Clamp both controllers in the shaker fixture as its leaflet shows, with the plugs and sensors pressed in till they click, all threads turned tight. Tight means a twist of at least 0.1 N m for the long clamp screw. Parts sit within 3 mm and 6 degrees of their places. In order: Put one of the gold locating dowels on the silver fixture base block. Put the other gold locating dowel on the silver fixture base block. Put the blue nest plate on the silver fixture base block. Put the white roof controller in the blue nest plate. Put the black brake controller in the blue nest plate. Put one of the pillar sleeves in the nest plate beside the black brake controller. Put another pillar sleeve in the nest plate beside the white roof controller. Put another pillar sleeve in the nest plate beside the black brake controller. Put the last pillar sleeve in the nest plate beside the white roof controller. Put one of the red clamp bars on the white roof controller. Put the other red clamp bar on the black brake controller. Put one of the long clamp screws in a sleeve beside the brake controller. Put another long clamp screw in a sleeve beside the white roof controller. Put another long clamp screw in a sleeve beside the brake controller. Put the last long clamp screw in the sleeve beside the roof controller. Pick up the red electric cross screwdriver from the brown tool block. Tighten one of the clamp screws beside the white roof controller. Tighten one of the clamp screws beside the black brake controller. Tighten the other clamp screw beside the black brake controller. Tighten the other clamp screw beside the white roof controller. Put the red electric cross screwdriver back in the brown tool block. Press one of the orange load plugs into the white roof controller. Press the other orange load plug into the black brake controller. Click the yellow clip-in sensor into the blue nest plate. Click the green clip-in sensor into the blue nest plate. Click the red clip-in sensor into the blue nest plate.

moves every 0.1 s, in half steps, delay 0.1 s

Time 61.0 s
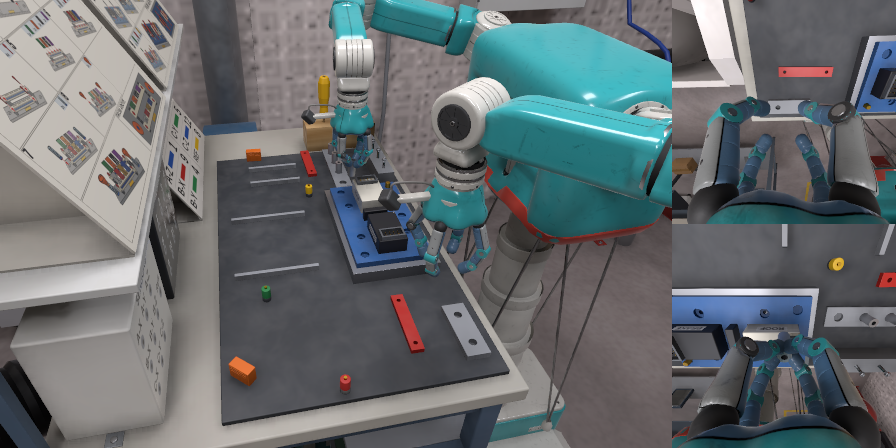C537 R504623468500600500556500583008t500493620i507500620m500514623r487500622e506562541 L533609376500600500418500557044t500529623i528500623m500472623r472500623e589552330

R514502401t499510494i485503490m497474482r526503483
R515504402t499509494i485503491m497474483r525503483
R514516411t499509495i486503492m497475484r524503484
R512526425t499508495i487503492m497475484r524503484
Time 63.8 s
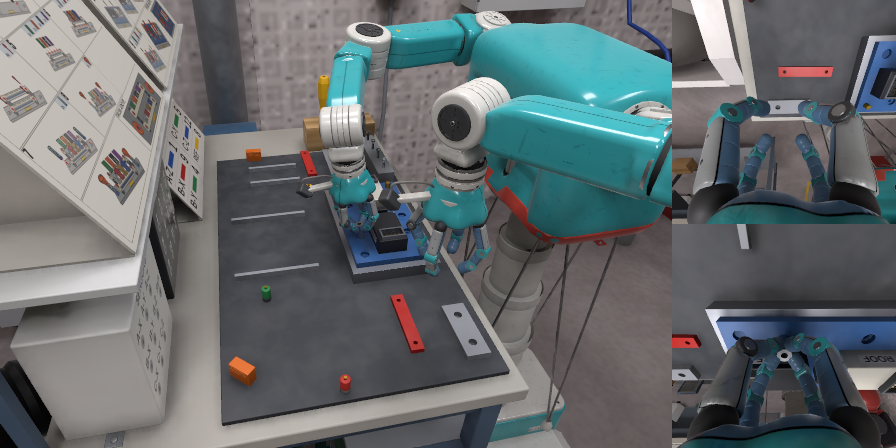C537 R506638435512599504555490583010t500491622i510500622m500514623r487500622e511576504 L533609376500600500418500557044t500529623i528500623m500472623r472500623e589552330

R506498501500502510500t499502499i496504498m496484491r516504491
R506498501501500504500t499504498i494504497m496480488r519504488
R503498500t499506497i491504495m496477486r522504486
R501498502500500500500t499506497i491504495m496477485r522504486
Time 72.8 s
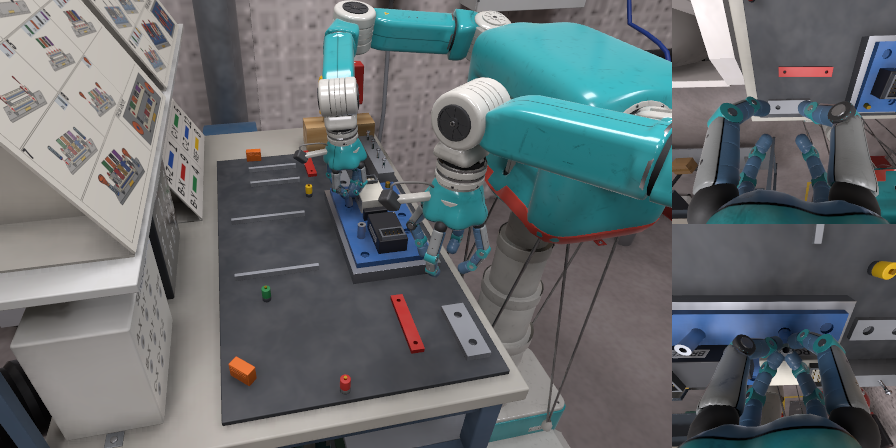C537 R502636462510599506554489583008t500489621i515500622m500510621r492500621e505571530 L533609376500600500418500557044t500529623i528500623m500472623r472500623e589551330

R494500499498500501500t502519487i468498474m506479485r516498489
R500498500497500510500t502520486i467498472m506477484r518498488
R508498501495500521500t502520486i467498472m506477484r518497488
R511500502495500524500t502522484i465498469m506475482r520498486
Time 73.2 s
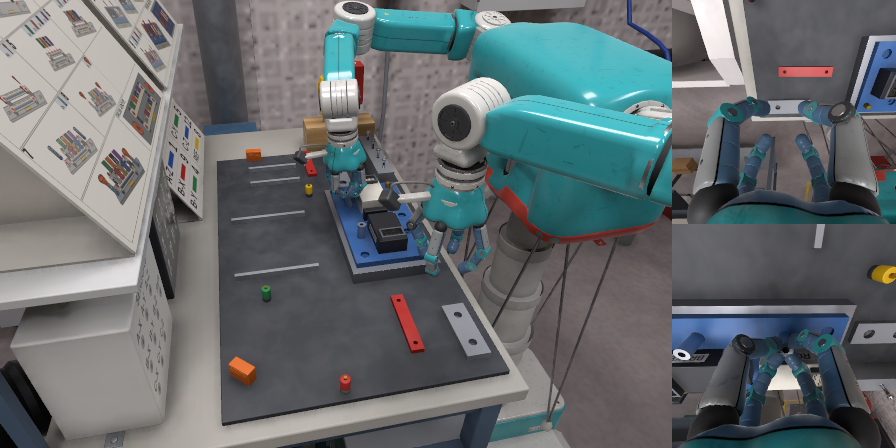C537 R501637462508600505555491583008t500489621i515500622m500510621r492500621e505571530 L533609376500600500418500557044t500529623i528500623m500472623r472500623e589551330

R511502502495500521500t502525481i462498464m505472477r524498482
R508500501497502517500t502525481i462498464m506472477r524498482e502482503
R507498502498502511500t502525481i462498464m506472478r523498483
R506498501499500506500t502525481i462498465m506472478r523498483
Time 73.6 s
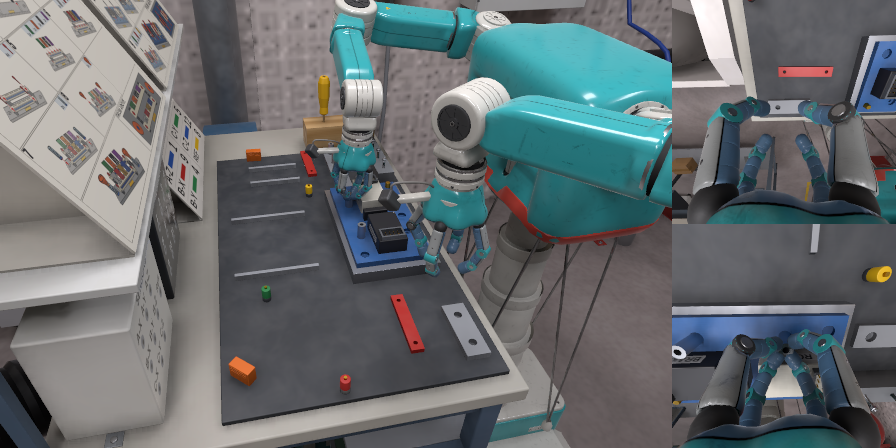C537 R503637462492600502556503583007t500489621i514500622m500509621r492500620e505567532 L533609376500600500418500557044t500529623i528500623m500472623r472500623e589552330

R503498500t502525481i462498465m506472478r523497484
Rt502525481i462498465m506472478r523497484
Rt502525481i462498464m506472478r523497484
Rt502525481i462498465m506472479r522497484
Rt502525481i463498465m506472479r522497485
R503500500t501520486i469498476m502478485r517498489
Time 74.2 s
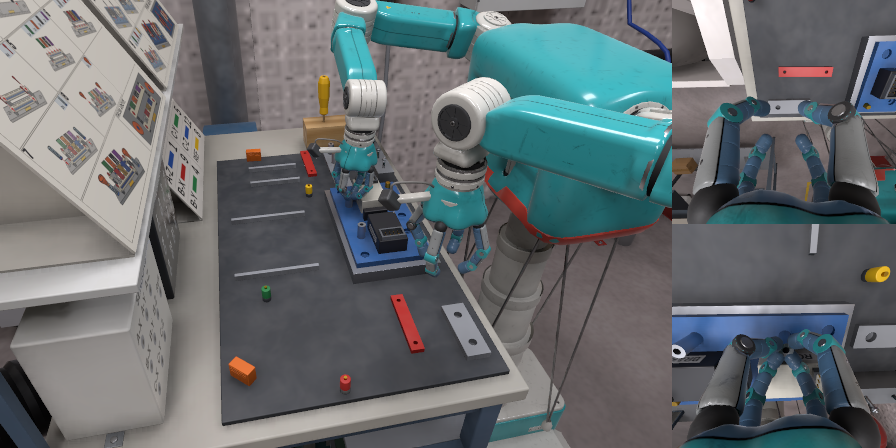C537 R503637462490600502556504583007t500489621i514500622m500509621r492500621e506567532 L533609376500600500418500557044t500529623i528500623m500472623r472500623e589552330

Rt500507496i488499494m502492496r506499497
R503502500t500499500i501500500m500501500r499500500
R500502500t500498500i502500500m500502500r498500500
Rt500497500i502500500m500503500r497500500
R500500500t500497499i503500499m500504500r495500500
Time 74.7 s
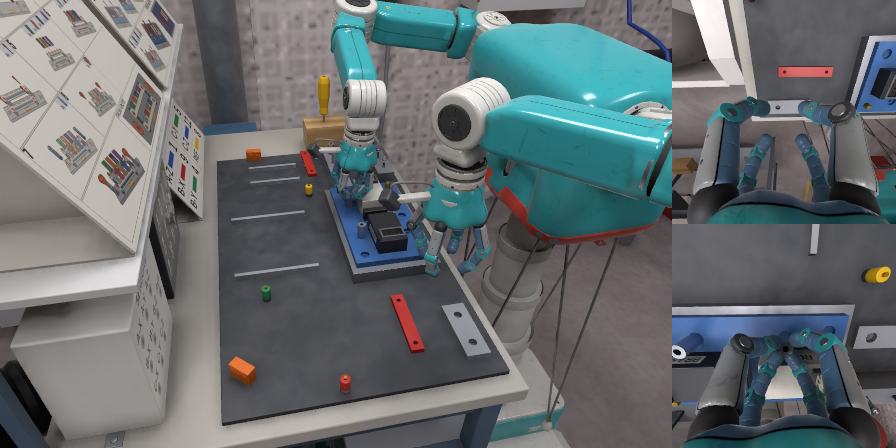C537 R503637462490600502556504583011t500486622i517500623m500510621r491500621e505567532 L533609376500600500418500557044t500529623i528500623m500472623r472500623e589552330

R498498501t500494501i505500500m500510502r488500502
R498496501t500494501m500513502r486500503
R500494500i502500500m500513502r485500503
R503490500m500512502r486500503
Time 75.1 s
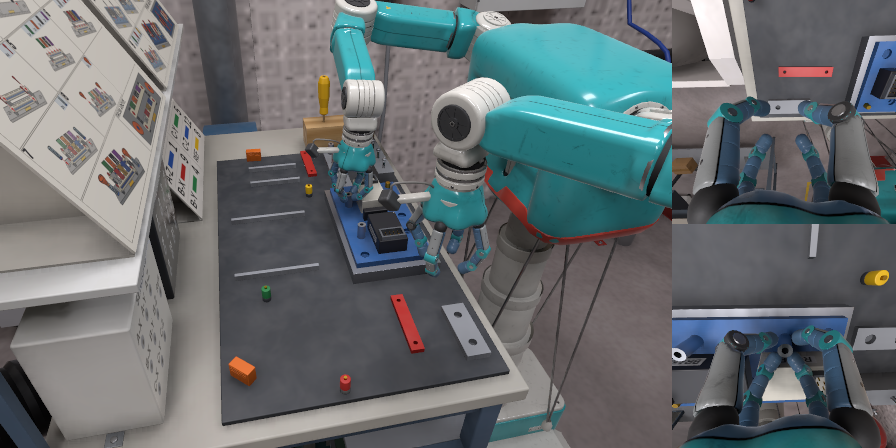C537 R502637462490600502556504583022t500481622i522500623m500516621r485500621e505567532 L533609376500600500418500557044t500529623i528500623m500472623r472500623e589552330

R503484500i499500500m500510502r487500503
R503464500
R502448506500496500500m500505501r493500502
R498456538502480499500m500498501r500500501
